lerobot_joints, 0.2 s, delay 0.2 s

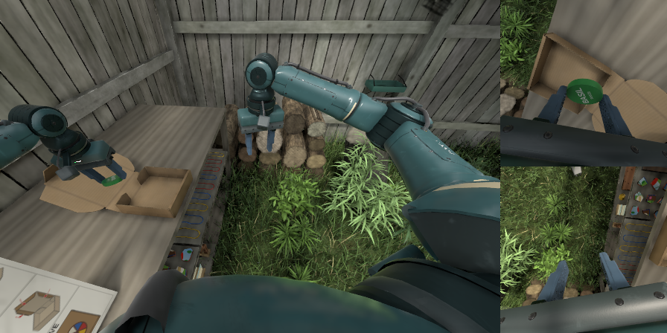R joints 79 44 -68 97 83 -106 59, 481 -224 1082, 0 -1 -100, 16 99 -1, 50. L joints 78 34 -74 72 78 -84 24, 599 200 1022, 16 -13 -98, 21 97 -9, 52. Torso joints 474. Base. Camera 105 -32 1407, 67 -29 -69, -39 -92 0
{"right_j1.pos": 79.0, "right_j2.pos": 44.4, "right_j3.pos": -67.6, "right_j4.pos": 97.3, "right_j5.pos": 83.5, "right_j6.pos": -105.9, "right_j7.pos": 59.5, "right_grip.pos": 46, "left_j1.pos": 78.2, "left_j2.pos": 33.9, "left_j3.pos": -73.9, "left_j4.pos": 71.7, "left_j5.pos": 78.4, "left_j6.pos": -84.2, "left_j7.pos": 24.1, "left_grip.pos": 47, "t1.pos": 474.3, "forward.pos": 0.0, "left.pos": 0.0, "turn_left.pos": 0.0}

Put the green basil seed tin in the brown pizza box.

{"right_j1.pos": 79.0, "right_j2.pos": 44.5, "right_j3.pos": -67.6, "right_j4.pos": 97.2, "right_j5.pos": 83.5, "right_j6.pos": -105.9, "right_j7.pos": 59.4, "right_grip.pos": 46, "left_j1.pos": 67.2, "left_j2.pos": 29.8, "left_j3.pos": -80.5, "left_j4.pos": 68.5, "left_j5.pos": 59.0, "left_j6.pos": -57.4, "left_j7.pos": 30.6, "left_grip.pos": 38, "t1.pos": 474.2, "forward.pos": 0.0, "left.pos": 0.0, "turn_left.pos": 0.0}
